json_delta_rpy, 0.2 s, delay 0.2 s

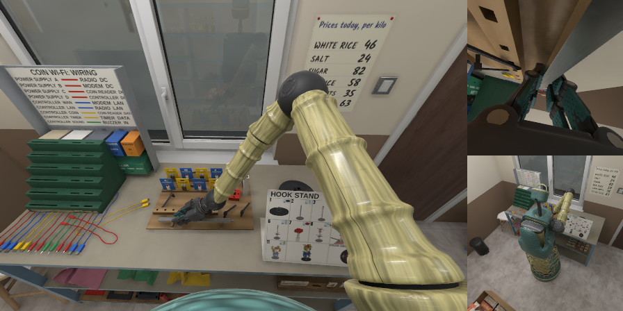R 559 256 52, 0 77 -64, -100 0 0, 16. Base. Camera 137 1 772, 77 1 -63, 1 -100 0

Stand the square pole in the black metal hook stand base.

{"arm": {"position": {"x": 3.7, "y": -8.0, "z": 19.1}, "rotation": {"roll": -1.3, "pitch": -0.6, "yaw": 2.9}, "grip": 0.00}}
